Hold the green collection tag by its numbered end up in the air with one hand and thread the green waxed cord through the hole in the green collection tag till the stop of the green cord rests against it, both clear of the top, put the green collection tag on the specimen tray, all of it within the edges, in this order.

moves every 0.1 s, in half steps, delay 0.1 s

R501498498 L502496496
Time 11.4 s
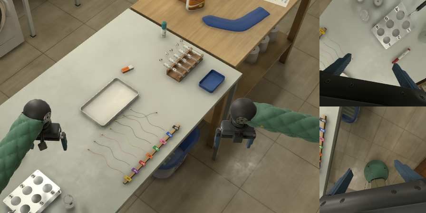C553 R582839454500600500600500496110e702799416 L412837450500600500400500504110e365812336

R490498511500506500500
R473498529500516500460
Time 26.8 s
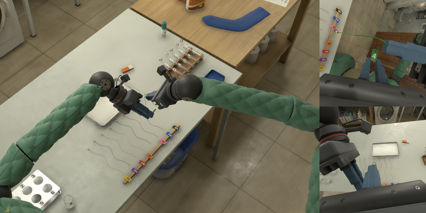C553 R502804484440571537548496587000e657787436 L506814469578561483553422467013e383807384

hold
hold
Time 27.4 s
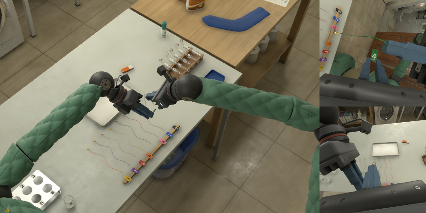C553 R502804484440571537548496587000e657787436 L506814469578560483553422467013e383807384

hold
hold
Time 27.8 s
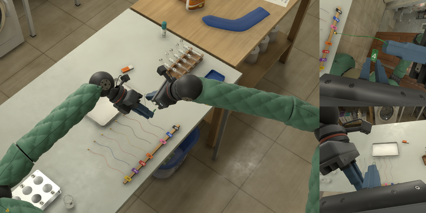C553 R502804484440571537548496587000e657787436 L506814469578561483553422467013e383807384

hold
R495502488
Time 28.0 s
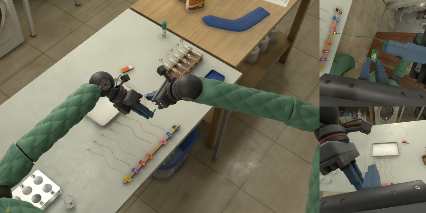C553 R502804484440571537548496587000e657787436 L506814469578560483553422467013e383807384

R491510484
R494508486
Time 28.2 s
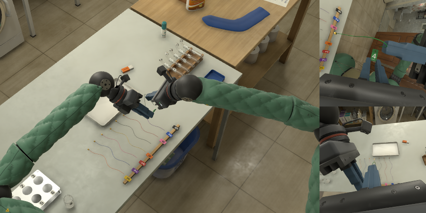C553 R502804483440571537548496587000e657787436 L506814469578561483553422467013e383807384

R503502490
R508500493
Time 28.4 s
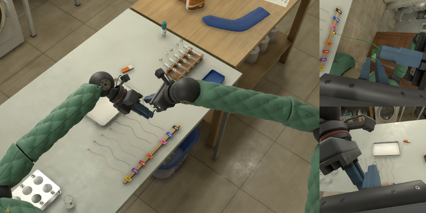C553 R501806482440571537548496587000e656788437 L506814469578560483553422467013e383807384

R507500495
R505500496
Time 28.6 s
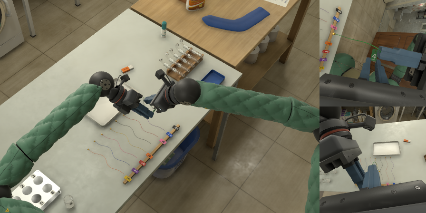C553 R501806481440571537548496587000e657788437 L506814469578560483553422467013e383807384

hold
hold
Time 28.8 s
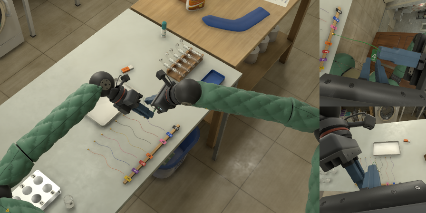C553 R502806481440571537548496587000e657788437 L506814469578561483553422467013e383807384

hold
hold
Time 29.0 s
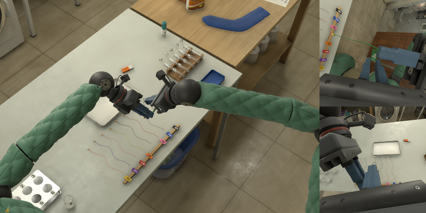C553 R501807481440571537548496587000e657788437 L506814469578560483553422467013e383807384

hold
hold
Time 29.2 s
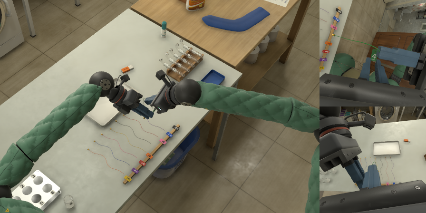C553 R501806481440571537548496587000e657788437 L505814469578560483553422467013e383807384

hold
hold
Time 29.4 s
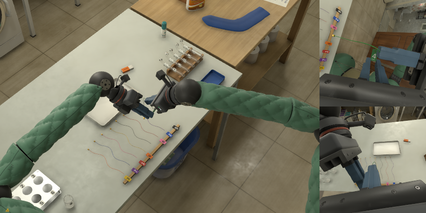C553 R501806481440571537548496587000e657788437 L506814469578561483553422467013e383807384

hold
hold
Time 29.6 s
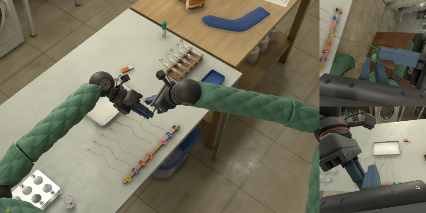C553 R501806481440571537548496587000e657788437 L506814469578561483553422467013e383807384

hold
hold
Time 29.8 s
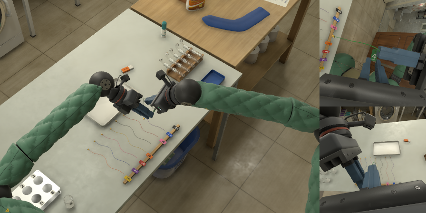C553 R501806481440571537548496587000e657788437 L506814469578560483553422467013e383807384

hold
hold
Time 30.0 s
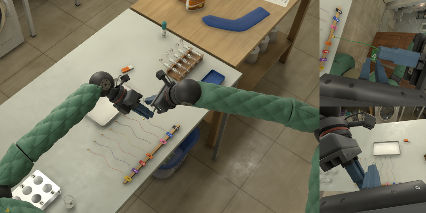C553 R501806481440571537548496587000e657788437 L506814469578561483553422467013e383807384

R505498496
R506498494
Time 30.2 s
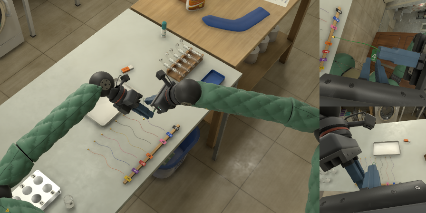C553 R501806481440571537548496587000e657788437 L506814469578561483553422467013e383807384

R508500493
R508500493
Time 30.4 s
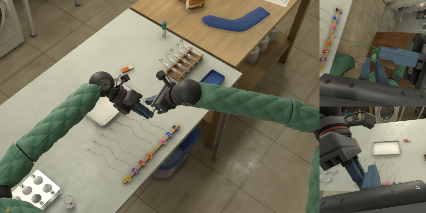C553 R502807481440571537548496587000e658788436 L506814469578560483553422467013e383807384

R508502493
R506502492
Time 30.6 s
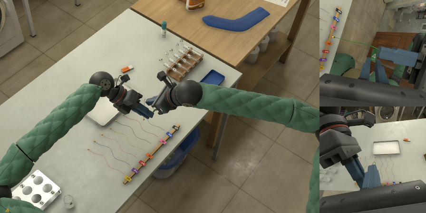C553 R503807480440571537548496587000e658788436 L506814469578560483553422467013e383807384

R509502491
hold
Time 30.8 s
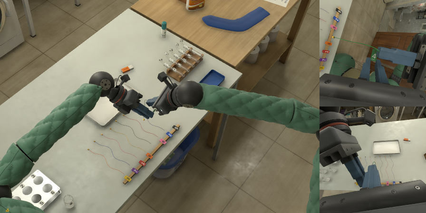C553 R503808480440571537548496587000e659789436 L506814469578561483553422467013e383807384

hold
hold
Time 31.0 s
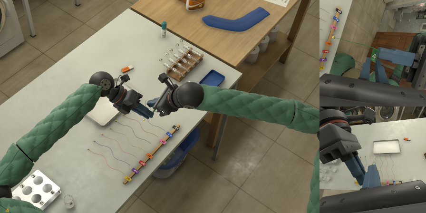C553 R504808479440571537548496587000e660789436 L506814469578560483553422467013e383807384

R501498498
hold
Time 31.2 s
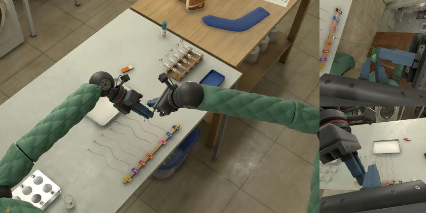C553 R504808479440571537548496587000e660789436 L506814469578561483553422467013e383807384

hold
hold
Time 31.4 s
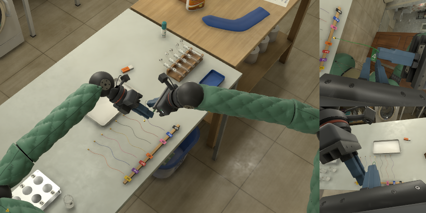C553 R503808479440571537548496587000e660789436 L506814469578560483553422467013e383807384

hold
hold
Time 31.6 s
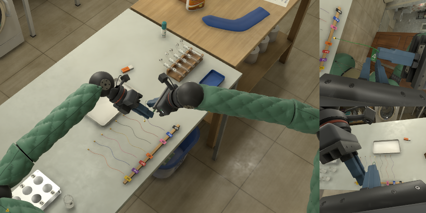C553 R504808479440571537548496587000e660789436 L506814469578560483553422467013e383807384

hold
R508502493
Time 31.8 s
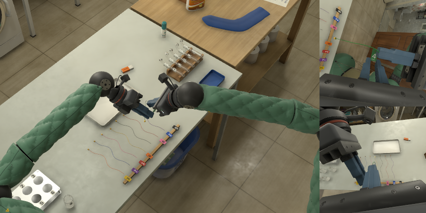C553 R504808479440571537548496587000e660789436 L506814469578561483553422467013e383807384

R513508489
R515510488
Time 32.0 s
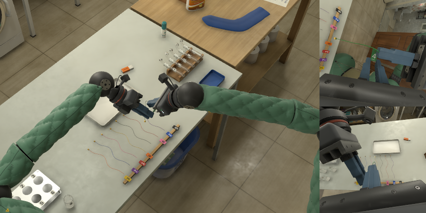C553 R504809479440571537548496587000e660789436 L506814469578560483553422467013e383807384

R513508489
hold
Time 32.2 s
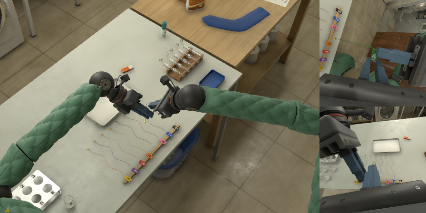C553 R505810478440571537548496587000e662790436 L506814469578560483553422467013e383807384

hold
hold
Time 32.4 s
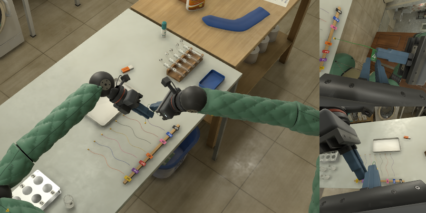C553 R506811477440571537548496587000e662790435 L506814469578561483553422467013e383807384

hold
R504496497500500500510
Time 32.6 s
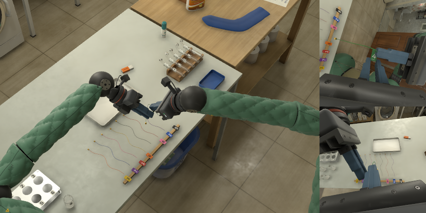C553 R506811477440571537548496587000e662790436 L505814469578560483553422467013e383807384

R504496497500500500509
hold
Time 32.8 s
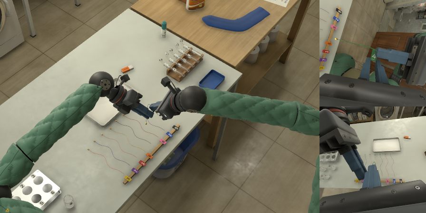C553 R506811477440571537548496587000e662790435 L505814469578560483553422467013e383807384

hold
hold
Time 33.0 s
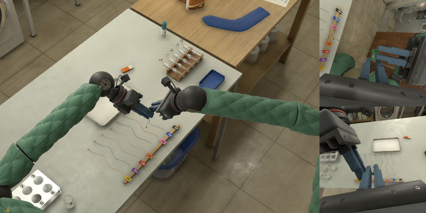C553 R506811477440571537548496587008e662790435 L506814469578561483553422467013e383807384

R506490497
R514480494
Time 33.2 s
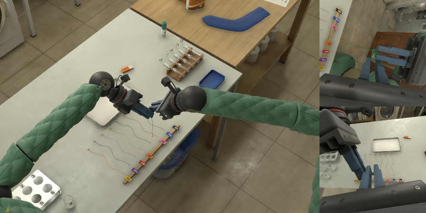C553 R506811477440571537548496587008e662790435 L506814469578561483553422467013e383807384

R518480491500500504500
R517488489500502509507
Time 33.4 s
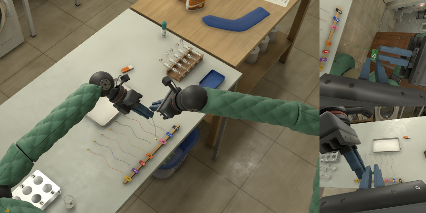C553 R507809477440571537548496587008e663790435 L505814470578560483553422467013e383807384

R519500490500504509500 L504496497
R519508490500506509500
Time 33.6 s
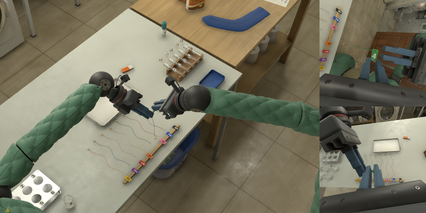C553 R509808476438569537549498587011e666791434 L506814469578560483553422467013e383807384

R514508491499504506500
hold
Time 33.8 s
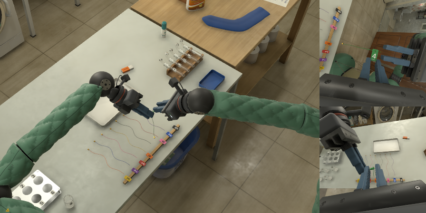C553 R511809475436567538551499586015e669792434 L506814469578561483553422467013e383807384

hold
hold
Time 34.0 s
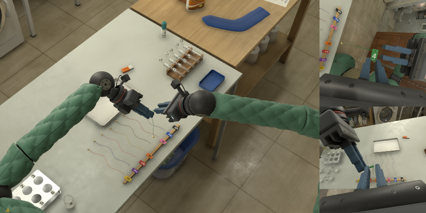C553 R511810475436566539551500586015e670793434 L506814469578561483553422467013e383807384

hold
hold
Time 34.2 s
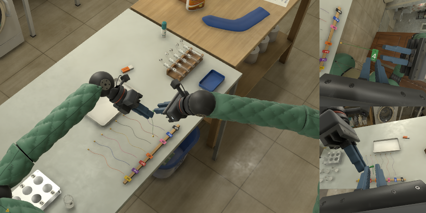C553 R511810475436566538551500586015e669793434 L506814469578560483553422467013e383807384

hold
hold
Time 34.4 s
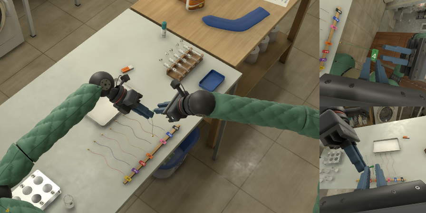C553 R511810475436566538551500586015e670793434 L506814469578560483553422467013e383807384

hold
hold
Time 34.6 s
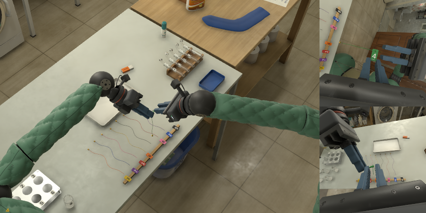C553 R511810475436566538551500586015e670793433 L506814469578561483553422467013e383807384

hold
hold
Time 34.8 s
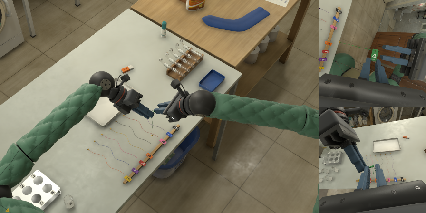C553 R511810475436566538551500586015e670793434 L506814469578561483553422467013e383807384

hold
hold
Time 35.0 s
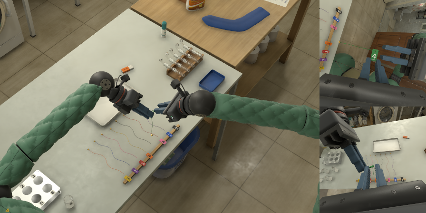C553 R511810475436566538551500586015e670793434 L506814469578560483553422467013e383807384

hold
hold
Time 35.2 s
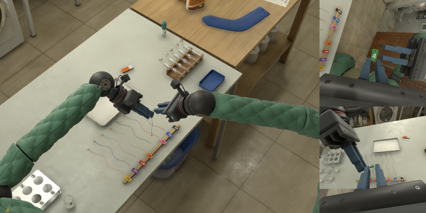C553 R511810475436566538551500586015e670793434 L506814469578561483553422467013e383807384

R509506491
R516516486
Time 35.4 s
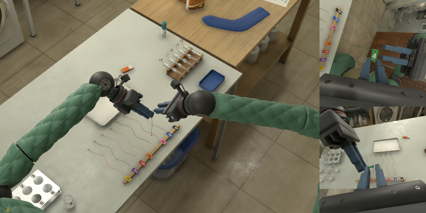C553 R511810475436566538551500586015e670793434 L506814469578561483553422467013e383807384

R507522490
R495520502
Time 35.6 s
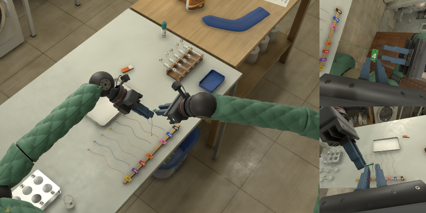C553 R513812474436566538551500586015e671794433 L506814469578560483553422467013e383807384

R490514506e482508509
R495506502e486504506
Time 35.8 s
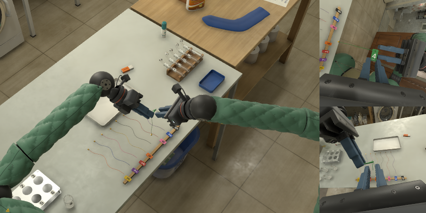C553 R512814474436566538551500586015e671796434 L506814469578561483553422467013e383807384

R497500496 L502496496
R502498496
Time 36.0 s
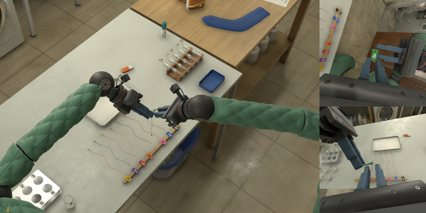C553 R511816475436567538551500586015e670795434 L506814470578560483553422467013e383807384

hold
R504496497500500500485
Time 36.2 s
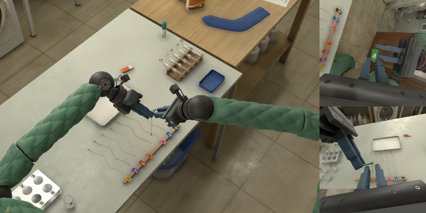C553 R511816475436566538551500586015e670795434 L506814469578560483553422467013e383807384

hold
hold
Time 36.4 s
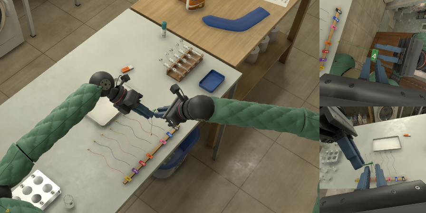C553 R511816475436567538551500586015e670795434 L506814469578561483553422467013e383807384

hold
hold
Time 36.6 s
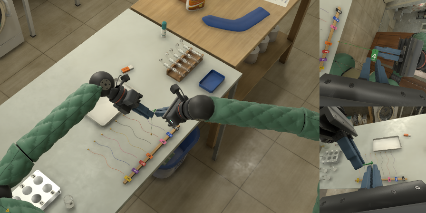C553 R511816475436567538551500586000e670795434 L506814469578561483553422467013e383807384

R502498496
hold
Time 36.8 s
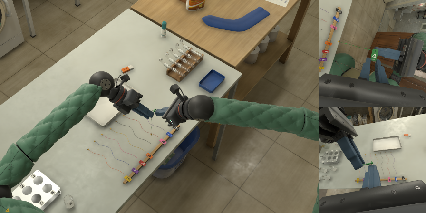C553 R511816475436567538551500586000e670795434 L506814469578560483553422467013e383807384

hold
R501496498
